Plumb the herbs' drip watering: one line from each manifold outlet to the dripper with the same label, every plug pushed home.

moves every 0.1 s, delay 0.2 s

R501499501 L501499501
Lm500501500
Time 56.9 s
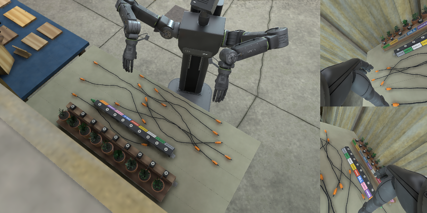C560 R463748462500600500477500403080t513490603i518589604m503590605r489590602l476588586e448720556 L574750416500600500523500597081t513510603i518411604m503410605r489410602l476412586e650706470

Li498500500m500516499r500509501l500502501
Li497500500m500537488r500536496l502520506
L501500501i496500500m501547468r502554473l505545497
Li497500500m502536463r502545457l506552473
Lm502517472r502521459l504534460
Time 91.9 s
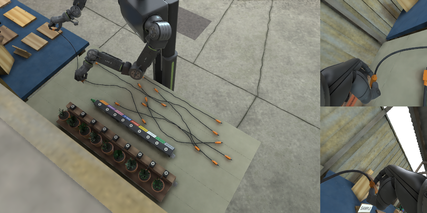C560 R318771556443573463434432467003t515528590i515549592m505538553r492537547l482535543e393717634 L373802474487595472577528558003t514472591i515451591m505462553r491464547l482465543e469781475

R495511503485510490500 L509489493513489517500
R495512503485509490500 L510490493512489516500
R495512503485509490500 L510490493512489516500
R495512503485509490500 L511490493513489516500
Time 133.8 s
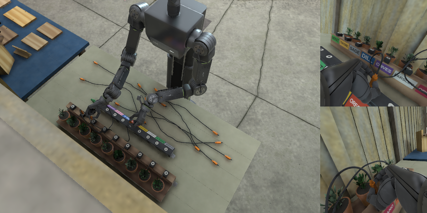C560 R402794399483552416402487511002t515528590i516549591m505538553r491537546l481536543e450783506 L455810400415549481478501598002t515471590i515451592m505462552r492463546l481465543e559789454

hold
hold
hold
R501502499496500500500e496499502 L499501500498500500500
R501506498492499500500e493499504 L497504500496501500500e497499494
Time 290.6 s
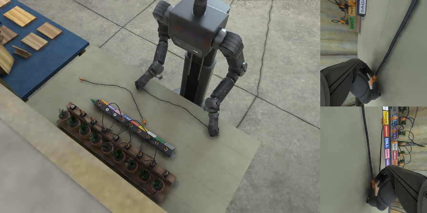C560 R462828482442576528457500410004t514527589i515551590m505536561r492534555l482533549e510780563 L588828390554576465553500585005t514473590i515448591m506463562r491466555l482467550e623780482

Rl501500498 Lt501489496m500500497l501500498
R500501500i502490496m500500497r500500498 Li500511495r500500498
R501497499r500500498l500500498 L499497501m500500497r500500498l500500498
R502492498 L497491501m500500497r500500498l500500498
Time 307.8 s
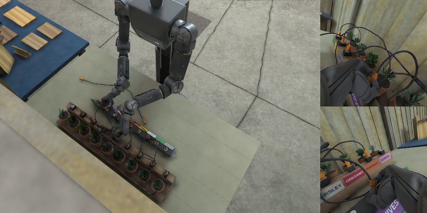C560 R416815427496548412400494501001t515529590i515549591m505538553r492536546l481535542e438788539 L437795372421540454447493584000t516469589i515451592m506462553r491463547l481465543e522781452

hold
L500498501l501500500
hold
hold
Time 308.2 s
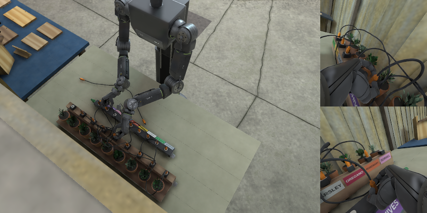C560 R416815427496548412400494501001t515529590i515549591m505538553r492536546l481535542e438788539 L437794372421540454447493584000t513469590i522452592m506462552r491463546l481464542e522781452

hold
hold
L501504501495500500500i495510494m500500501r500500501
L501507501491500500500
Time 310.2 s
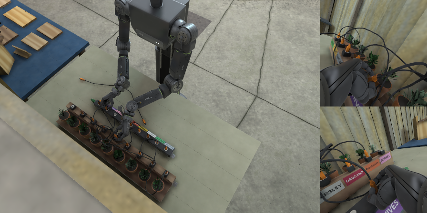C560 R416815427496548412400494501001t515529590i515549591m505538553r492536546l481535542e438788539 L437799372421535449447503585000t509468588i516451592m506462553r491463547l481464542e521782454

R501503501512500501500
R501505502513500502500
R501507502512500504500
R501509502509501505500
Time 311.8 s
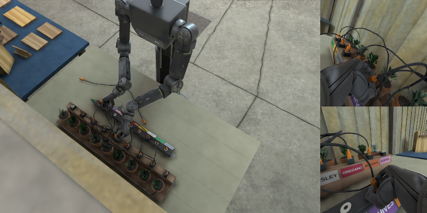C560 R416818427488566426402482500000t519531588i515550591m505538553r491536546l481535542e439788534 L437799372421535449447502585000t509468588i516451592m506462553r491463547l481464542e521782454

Rt499521487 L499492500501500501500
L499492500503500502500t508483491i504520486
L500492500506500504500t508488494i503516490m500500499r500500499e503499496
L500493500509500505500t507491497i502513493
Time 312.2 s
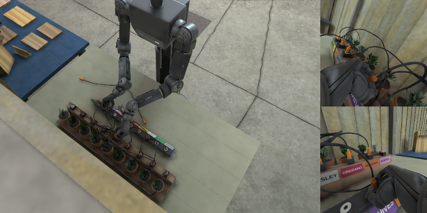C560 R416818427488566426402482500000t519531588i515550591m505538553r491536546l481535542e439788534 L437797372421535450447500585000t509468588i516451592m506462553r491463547l481464542e521782454

L500494500512500506500t506490496
L499496500513500507500
L499497501513500507500
L499499501511500506500
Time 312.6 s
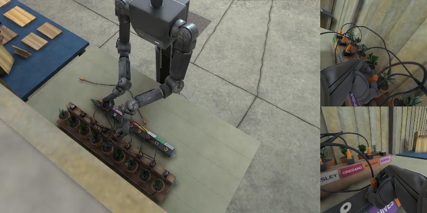C560 R416818427488566426402482500000t519531588i515550591m505538553r491536546l481535542e439788534 L437794372418535454447486584001t512470590i516451593m506462552r491463546l481464542e522782453

hold
hold
L500500500501500500500
hold
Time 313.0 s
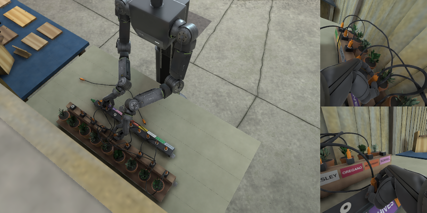C560 R416818427488566426402482500000t519531588i515550591m505538553r491536546l481535542e439788534 L437794372417535458448476582001t512470590i516451593m506462552r491463546l481464542e522781453

hold
L499500500
hold
L498500501
L498500502
L498501503
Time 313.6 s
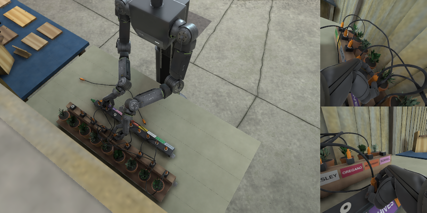C560 R416818427488566426402482500000t519531588i515550591m505538553r491536546l481535542e439788534 L437794372417535458448475582001t512470590i516451593m506462552r491463546l481464542e522781452

L498503503
L498504502
L498503502
L498502501
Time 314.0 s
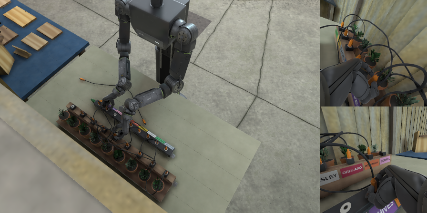C560 R416818427488566426402482500000t519531588i515550591m505538553r491536546l481535542e439788534 L436795373417535458448475582001t512470590i516451593m506462552r491463546l481464542e522782453

hold
hold
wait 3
L499501500
hold
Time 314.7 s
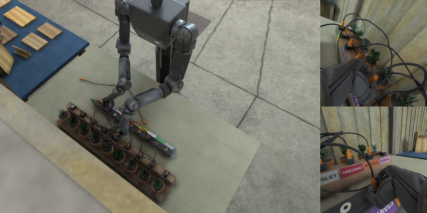C560 R416818427488566426402482500000t519531588i515550591m505538553r491536546l481535542e439788534 L436795373417535458448475582001t512470590i516451593m506462552r491463546l481464542e521782453

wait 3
L500501501
L500502501
L500504501
L500505501
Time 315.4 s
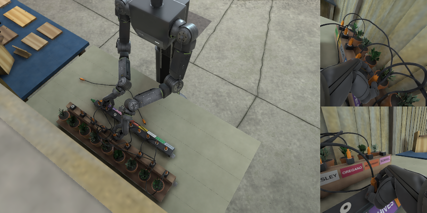C560 R416818427488566426402482500000t519531588i515550591m505538553r491536546l481535542e439788534 L436796373417535458448475582001t512470590i516451593m506462552r491463546l481464542e521782453

L499505500
L499505500
L499505500t504487493i502514491m500500501r500500501
Lt504485491i503516489
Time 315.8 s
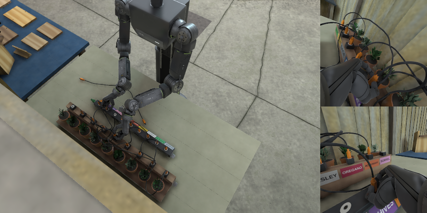C560 R416818427488566426402482500000t519531588i515550591m505538553r491536546l481535542e439788534 L436797373417535458448475582001t513470590i516451593m506462552r491463546l481464542e521782454

Lt504483490i503518487
Lt504481489i504520486
Lt505479487i505521484
Lt505477485i505523482
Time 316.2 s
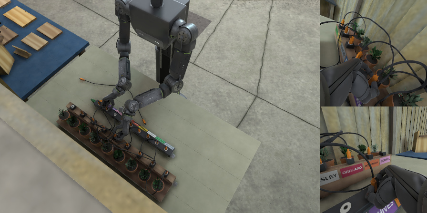C560 R416818427488566426402482500000t519531588i515550591m505538553r491536546l481535542e439788534 L436798373417535458448475582001t513470590i516451592m506462553r491463547l481464542e521782454

hold
L500502501501500498500
L500503502503500494500e502497491
L500504502503500490500
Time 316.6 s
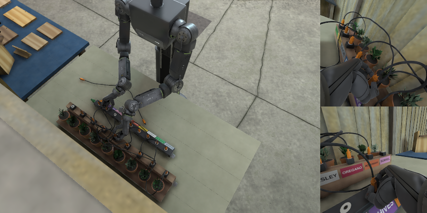C560 R416818427488566426402482500000t519531588i515550591m505538553r491536546l481535542e439788534 L436798373417536458448475582000t512470589i516452592m506462553r491463547l481464542e521782454

L500506501502500488500e502493484
L500508501501500488500e500494488
L500510501499500490500e499496492
L500512501499500492500
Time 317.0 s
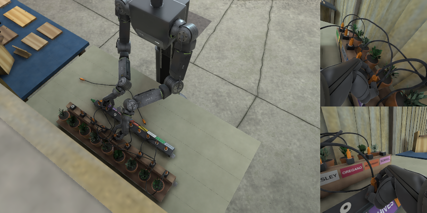C560 R416818427488566426402482500000t519531588i515550591m505538553r491536546l481535542e439788534 L436799374422546459445480581000t512470589i516452592m506462553r491463547l481464542e521780449

L501513501498500493500
L501512501498499493500
L501513501499499494500
L501513501500499495500
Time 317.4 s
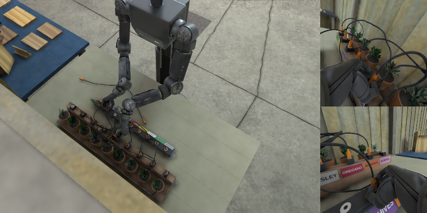C560 R416818427488566426402482500000t519531588i515550591m505538553r491536546l481535542e439788534 L436800374425551457444487582000t514469589i516452592m506462553r491463547l481464542e520779448

hold
hold
hold
R500507501 L500509501
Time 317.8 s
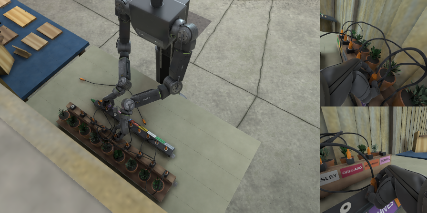C560 R416818427488566426402482500000t519531589i515550591m505538553r491536546l481535542e439788534 L436801373428553456443490582000t515469589i516451592m506462553r491463547l482464542e519779448

R500504501t500521487l500500501 L500505501t503478487i504522483
R500501501t499514493i503484490m500500502r500499501l501500502 L499503501t502485492i502516488m500501502r500501501l500500501
R500500500t496501500i500497497m500499506r500499503l501499502e497499501 L499501500t501499499i500502496m500502506r500502505l501501503
R501499501t495491502i499508500r500498507l501498505 L499501501t500509502i498491499m500501506l501502505
R501500501500500500500t495489502i499510500m500500505r500499505l501498506 L500500501t500511503i498490500m500500505
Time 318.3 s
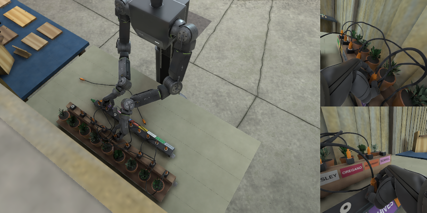C560 R416817427488567426402483500001t519530589i515550591m505537555r492535548l482535544e439788534 L436800374428554457443490581000t514470588i516451592m506463555r492464549l482465543e519779448

R500499501t496488503i499510501m500501503 Lt500512503i498490501m500500505
R500497502t499494500i499507500m500500504r500500502 L501497502t499509501i499495500r500500502l500500502
R501492505t500498500i499505500r500500502 L503493503i499499500l500501502e504498496
R501486508i499503500 L505489504t499500500i500501500l500500502e508498492
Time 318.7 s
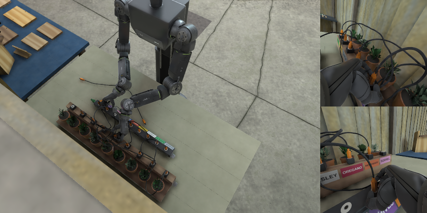C560 R416817427488567427402483500017t514519591i514560591m505537561r492534553l482532549e438788535 L436801373428554457443489581017t514482591i514440591m506464562r492465552l482466547e520779449

R501475509t500501499r500500502 L506481504t500497500r500500502e511496488
R501464509i499500500 L507475505l500500501e510496489
R500453508t500501500i500499500 L506466504499501498500e508495489
R498447508i500497500 L505461504498503497500r500501501e505495491
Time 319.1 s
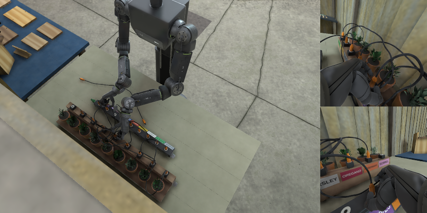C560 R417810430488567427401483500017t514519590i514562591m505537563r492534555l482532550e438788537 L438795374428554456443489581016t514481591i514441591m506464562r492465555l482466549e523778446

R493450509 L506461503495507493500e507496491
R487458512i500498500 L509466503493511489500e512495489
R481468515 L514473503491514486500
R477475518e489498511 L518478504490515484500
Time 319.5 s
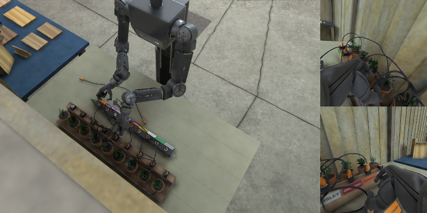C560 R415793432488567427401483500015t514520591i514559591m505537563r492534556l482532550e435787538 L440783376429557459448497585015t514480591i514441591m506464562r492466556l482467550e526777443

R475481519500499501500e496500514 L521484505490515484500
R474486520501499501500e501501515 L523488505490515484500
R474489520505497503500e500500513 L523493506490515484500
R473491520508496505500e491498512 L523496506490515484500
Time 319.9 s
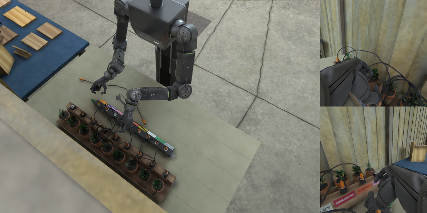C560 R406786438489567427402483499015t514520591i514559591m505537563r492534556l482532550e433787542 L446777377434566464465515592015t514480591i514441591m506464562r492466556l482467550e536774437

R473493519511495506500e487497510 L523498507491515484500
R473495519512494506500e486496509 L522501508491516485500
R474496518512494506500 L521502509491516484500
R475497519512494507500 L519504510490516484500
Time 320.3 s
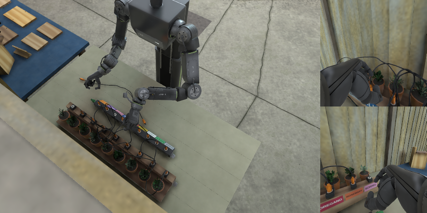C560 R397784445489574434403478491015t514520591i514559591m505537563r492534556l482532550e429786546 L454776379441574467486531594015t514480591i514441591m506464562r492466556l482467550e549770434

R476497518513493507500 L518506512490515484500
R476498518513493507500 L516508513491515485500
R476498518514493507500 L514510513491515485500
R476499519514493507500 L513511513491515484500
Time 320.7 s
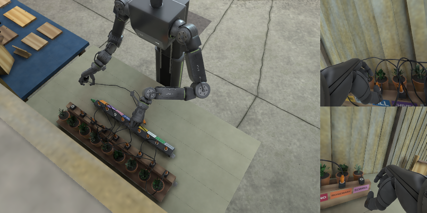C560 R389783451488582445406472480015t514520591i514559591m505537563r492534556l482532550e421783551 L461778383450580468510542590015t514480591i514441591m506464562r492466556l482467550e559765432

R477500519514493507500 L512512514490515484500
R478501519514493507500 L511513514490515484500
R478502519514493507500 L509514515490515484500
R479502519514492507500e475480516 L508514515491515484500e512485495
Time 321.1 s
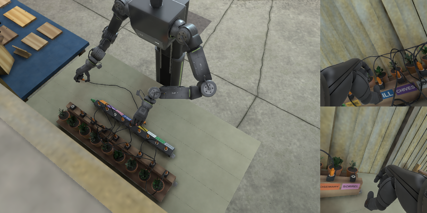C560 R380783458485589458411469467015t514520591i514559591m505537563r492534556l482532550e413778556 L465783387459585466533548581015t514480591i514441591m506464562r492466556l482467550e566760431

R479504520514492507500e476479517 L507515515491515484500
R480505520515492507500e478479517 L507515515491516484500
R481506521515493508500e481481516 L506516515491516484500
R482507522515492508500 L505516515491516485500
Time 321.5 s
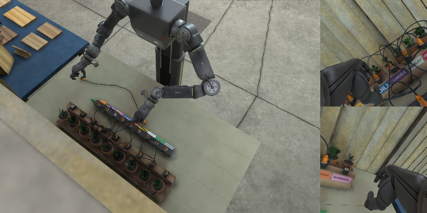C560 R373785465480594472417469454015t514520591i514559591m505537563r492534556l482532550e405772561 L468788391470588463556548567015t514480591i514441591m506464562r492466556l482467550e570755429

R484509522515492508500 L505517515491515485500
R485511523515492508500 L505517515490515485500
R487514523515492508500 L505517515490515484500
R489516524515492508500 L505518515490515484500
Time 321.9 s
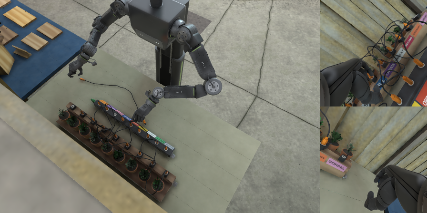C560 R367788472473595487425471441015t514520591i514559591m505537563r492534556l482532550e399765567 L470794396478588458575543550015t514480591i514441591m506464562r492466556l482467550e572753429

R493519523516492507500 L505519515491515484500
R495521523516492507500 L505519515491515484500
R498523523516492508500 L505520515491515484500
R499525523516492508500 L505521514490515484500
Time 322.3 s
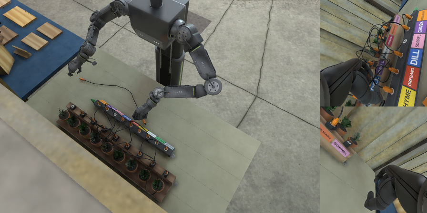C560 R363794481465594501434476429015t514520591i514559591m505537563r492534556l482532550e397760573 L471800401487586451590532531015t514480591i514441591m506464562r492466556l482467550e572752428

R501528522516492508500 L505523514490515484500
R501529521516492508500 L505524514491515484500
R501533520516491508500 L504525513491515484500
R501535519516491508500 L504526513491515485500
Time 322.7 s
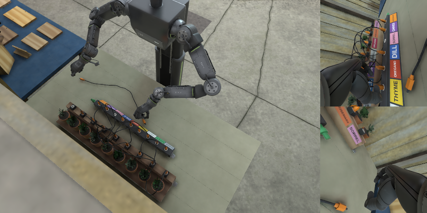C560 R362803488456589515443485419015t514520591i514559591m505537563r492534556l482532550e397757576 L473808405493581442598516511015t514480591i514441591m506464562r492466556l482467550e571753428

R501535515515492507500 L504526510493512488500
R501533511513493507500 L503524508495508492500e493505500
R502527506510495505500 L502520505
R502521503507496504500 L502515503
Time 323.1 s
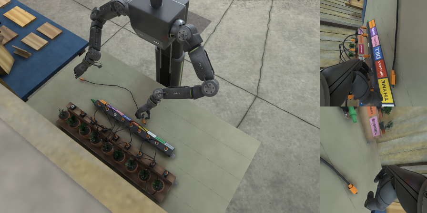C560 R362815494446581525452495412015t514520591i514559591m505537563r492534556l482532550e399759576 L474816408496577436600502496015t514480591i514441591m506464562r492466556l482467550e568754428

R502512502504498502500 L501509502
R501505501 L501504501
hold
hold
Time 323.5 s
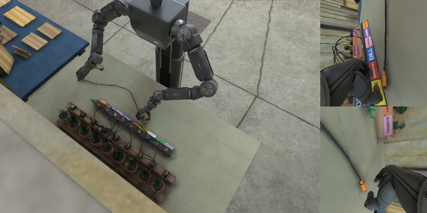C560 R362820495443577528455499411015t514520591i514559591m505537563r492534556l482532550e400762575 L474820409496576435600500495015t514480591i514441591m506464562r492466556l482467550e567756428

hold
hold
hold
L502499501
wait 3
R500504501501498500500 L501503500
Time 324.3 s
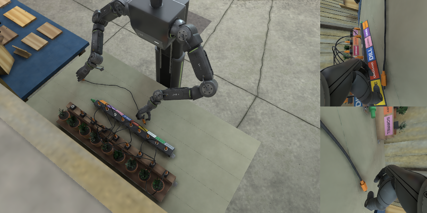C560 R362820495443577528455499411015t514520591i514559591m505537563r492534556l482532550e400762575 L475820409496576435600500495015t514480591i514441591m506464562r492466556l482467550e568756428

R499508501501497500500 L501507501
R499513502501495500500 L502512501501501500500
R499514502500495500500 L502514501
R500514502500496501500 L502514501
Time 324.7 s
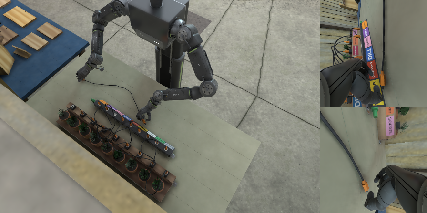C560 R362823495442577527458500409015t514520591i514559591m505537563r492534556l482532550e400762575 L475823409496576436600500495015t514480591i514441591m506464562r492466556l482467550e567757429

R500513501e500502498 L501512501
R500510501500499500500e500502497 L501509501
R500507500 L501506501
L501503500
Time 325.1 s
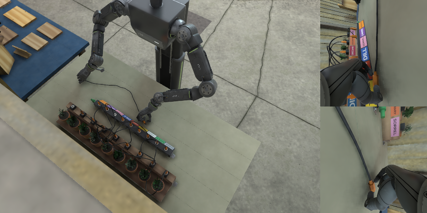C560 R361827495440576525461500408015t514520591i514559591m505537563r492534556l482532550e401762575 L475827409496577436600500494015t514480591i514441591m506464562r492466556l482467550e567759430

hold
Lt501500500
Rt501502500i500497500 Lt501498500i500503500
Rt501504500i501495500 Lt501496500i500505500
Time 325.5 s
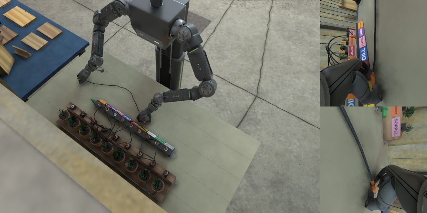C560 R361828495441576525461500408015t513520590i514559591m505537563r492534556l482532550e401763574 L475828409496577436600500494015t513480590i514441591m506464562r492466556l482467550e567759430

hold
Ri501495500 Lt501496500i500505500
Rt501502500i501495500 Li501505500
Rt501502500
Rt501502500i501496500 Lt501498500i501505500
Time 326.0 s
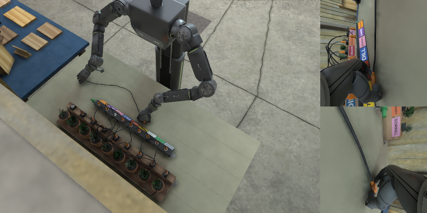C560 R361828495441576525461500408010t514523590i514556591m505537563r492534556l482532550e401763574 L475828409496577436600501494009t514476590i514445591m506464562r492466556l482467550e567759430

Rt500503500i500496500 L501502500t501497500
Ri500496501 Lt501501500i500501500
Rt500503501i500496501 Lt501496498i501504498m500500499r500500498l500500499
Rt501503500i501496500 Lt502491496i502509496m500500497l500500498
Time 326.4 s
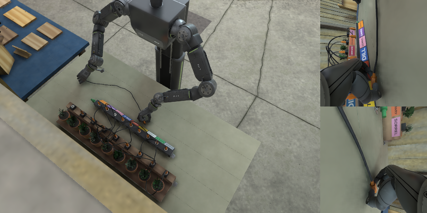C560 R361828495441576525461500408006t514526590i515552591m505537563r492534556l482532550e401763574 L475827409496577436600501494006t514475591i515448591m506464562r492466556l482467550e566759430

Rt501503498i501496498m500500499r500500499 Lt502488494i502512494r500500497l501500498
Rt502508495i502492495m500500497r500500497l500500498 Lt502489495i502510495m500500497l501499498
Rt502512493i502488493 L501501501t502488495i501509497m500500497r500500498l501499498
Rt502511495m500500497l501500498 Lr500500498
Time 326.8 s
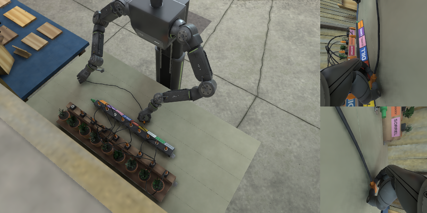C560 R361828495441576525461500408004t514527590i515551591m505537562r492534555l482532550e401763574 L475828409496577436600500494003t514473589i516451589m506464560r492466553l482467548e566759430

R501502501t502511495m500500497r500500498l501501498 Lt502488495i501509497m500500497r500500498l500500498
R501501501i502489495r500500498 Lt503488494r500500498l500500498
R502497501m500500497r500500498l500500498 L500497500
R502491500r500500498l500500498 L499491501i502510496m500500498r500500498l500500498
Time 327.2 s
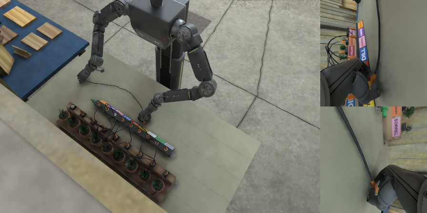C560 R361828495441576525461500408002t514529589i515550590m505537558r492534552l483533547e401763574 L475828409496577436600500494003t513473590i515451590m506464556r492466551l482466546e566759430

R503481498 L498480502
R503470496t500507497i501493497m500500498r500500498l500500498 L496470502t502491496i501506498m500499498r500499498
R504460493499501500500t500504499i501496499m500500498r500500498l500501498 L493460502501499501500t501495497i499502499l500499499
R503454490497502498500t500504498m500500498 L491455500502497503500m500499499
